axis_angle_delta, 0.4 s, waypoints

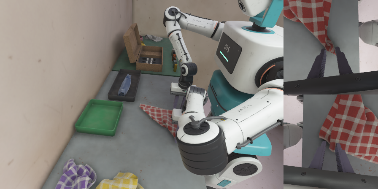R 259 -83 28, 4 0 -100, 100 0 4, 28. L 259 127 28, 3 0 -100, -100 0 -3, 28. Base. Camera 409 623 624, 7 -81 -58, -99 -11 4

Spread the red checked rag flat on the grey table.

right position: -1.1 0.0 1.4; rotation: -0.02 0.98 0.19 0.2
left position: -0.1 0.0 1.9; rotation: -0.03 1.00 -0.05 3.9
base: 0.0 0.0 0.0
